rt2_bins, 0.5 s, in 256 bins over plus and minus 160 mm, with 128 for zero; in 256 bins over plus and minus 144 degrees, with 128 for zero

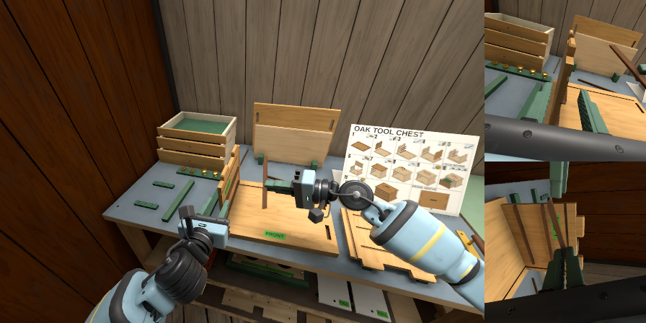R 537 -61 215, 36 91 -21, -11 26 96, 5. L 497 84 180, 97 -17 -16, -17 -99 1, 39. Base. Head 2 36. Camera 138 3 588, 81 3 -59, 4 -100 0

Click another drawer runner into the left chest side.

0 161 181 117 141 133 125 255 128 128 128 128 128 128 165 128 128 128 128 128
